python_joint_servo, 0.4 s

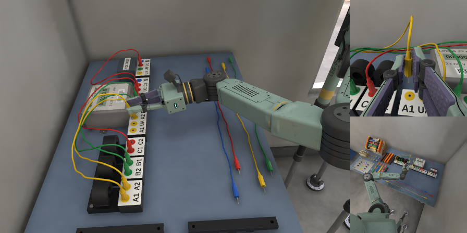R joints -38 98 102 124 -3 -69 79, 826 -218 133, 95 -27 -15, -27 -96 -3, 12. Torso joints 621. Base. Camera 924 365 617, -27 -69 -68, -91 41 -6
arm.servo_j([-0.660, 1.706, 1.786, 2.166, -0.055, -1.197, 1.382])
arm.gripper.move(0.012)
torso.move(0.621)
base.move(0.000, 0.000, 0.000)

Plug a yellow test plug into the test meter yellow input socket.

arm.servo_j([-0.723, 1.593, 1.870, 2.141, 0.213, -1.053, 1.301])
arm.gripper.move(0.000)
